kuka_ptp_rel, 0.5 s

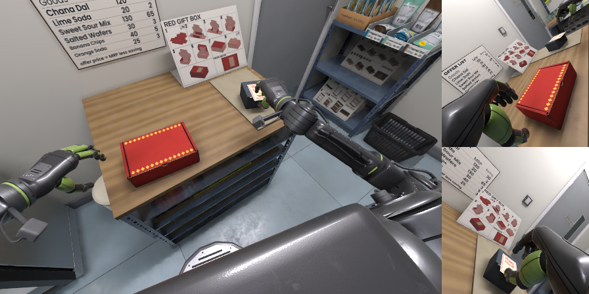R joints 7 55 -14 123 0 -48 55, 532 -326 1023, 64 -7 -76, 76 -3 64, 19, tips 15 22 124, 16 69 125, 6 43 74, -10 40 66, -21 39 59. L joints 6 81 -20 135 48 -27 28, 412 215 1014, 34 -24 -91, -74 52 -42, 59, tips 15 -10 124, 21 -84 125, 4 -84 125, -12 -84 121, -28 -86 109. Torso joints 471. Base. Head -20 54. Camera 90 -25 1430, 55 -20 -81, -34 -94 0

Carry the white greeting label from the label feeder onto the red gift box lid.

R: PTP_REL {A1 -1.43, A2 -14.39, A3 3.36, A4 -9.68, A5 -22.98, A6 -1.06, A7 7.13}
R: GRIP(15.2)
R: SET_thumb({thumb_x 0.0, thumb_y 0.2, thumb_z 1.0})
R: SET_index({index_x -1.1, index_y 3.7, index_z 1.2})
R: SET_middle({middle_x 0.1, middle_y 0.2, middle_z 0.1})
R: SET_ring({ring_x 0.1, ring_y 0.4, ring_z 0.0})
L: PTP_REL {A1 -0.09, A2 -0.11, A3 -0.05, A4 -0.06, A5 -0.15, A6 0.04, A7 -0.02}
L: GRIP(58.8)
SET_torso({t1 0.9})
